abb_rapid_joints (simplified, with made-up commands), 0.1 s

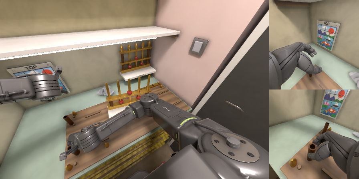R joints 63 11 -94 111 23 -65 104, 387 171 81, -13 48 -87, 97 26 0, 21, tips 13 22 105, 20 56 105, 5 56 105, -8 34 56, -18 32 50. L joints 127 30 -126 113 62 -76 163, 583 142 283, 55 -27 -79, -44 -90 0, 43, tips 13 -11 105, 20 -67 106, 5 -67 105, -8 -34 55, -18 -33 50. Torso joints 734. Base. Camera 128 -38 591, 66 -34 -67, -46 -89 0
T_ROB_R: MoveAbsJ [63.3,11.2,-93.5,111.1,23.4,-64.6,104.0], v10, fine, tool0;
T_ROB_R: g_MoveTo 21.1;
T_ROB_R: Set_thumb [12.6,22.4,104.6];
T_ROB_R: Set_index [19.7,56.5,105.2];
T_ROB_R: Set_middle [5.2,55.8,105.1];
T_ROB_R: Set_ring [-8.4,33.7,55.9];
T_ROB_R: Set_little [-17.6,32.4,49.7];
T_ROB_L: MoveAbsJ [126.9,30.0,-126.5,113.1,61.9,-76.2,163.3], v10, fine, tool0;
T_ROB_L: g_MoveTo 43.2;
T_ROB_L: Set_thumb [12.6,-11.1,104.7];
T_ROB_L: Set_index [20.4,-66.8,105.6];
T_ROB_L: Set_middle [5.0,-67.0,105.1];
T_ROB_L: Set_ring [-8.0,-34.0,55.1];
T_ROB_L: Set_little [-17.8,-32.9,49.8];
Set_torso [734.0];
Set_base [0.0,0.0,0.0];

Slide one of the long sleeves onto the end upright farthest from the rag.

T_ROB_R: g_MoveTo 4.4;
T_ROB_R: Set_thumb [13.6,34.4,101.5];
T_ROB_R: Set_index [18.8,51.5,104.2];
T_ROB_R: Set_middle [5.2,51.8,103.1];
T_ROB_R: Set_ring [-8.4,33.6,53.9];
T_ROB_R: Set_little [-17.7,32.4,47.7];
T_ROB_L: g_MoveTo 43.6;
T_ROB_L: Set_thumb [12.5,-10.5,104.7];
T_ROB_L: Set_index [20.4,-67.0,105.6];
T_ROB_L: Set_ring [-8.0,-33.9,54.8];
T_ROB_L: Set_little [-17.5,-33.3,48.9];
Set_base [-0.2,-0.1,0.0];
